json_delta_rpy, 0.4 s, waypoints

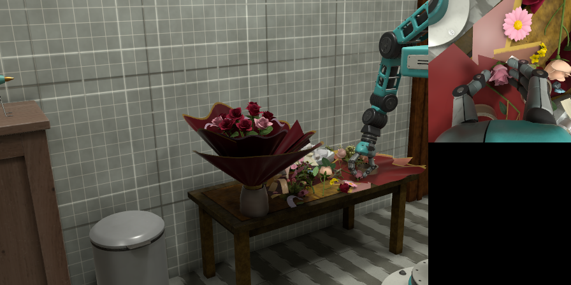R 419 25 34, -7 41 -91, 58 76 29, 30, tips 0 -22 121, 19 19 123, 0 22 123, -19 21 122. Camera -714 1235 604, 86 -43 -25, -46 -89 -6

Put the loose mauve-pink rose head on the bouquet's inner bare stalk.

{"arm": {"position": {"x": 0.1, "y": -0.1, "z": 25.6}, "grip": 0.14, "thumb": {"thumb_x": 0.0, "thumb_y": 4.2, "thumb_z": -1.0}, "index": {"index_x": 0.0, "index_y": -0.1, "index_z": 0.1}, "middle": {"middle_x": 0.0, "middle_y": -5.2, "middle_z": -1.0}, "ring": {"ring_x": 0.0, "ring_y": -2.3, "ring_z": -0.6}}}
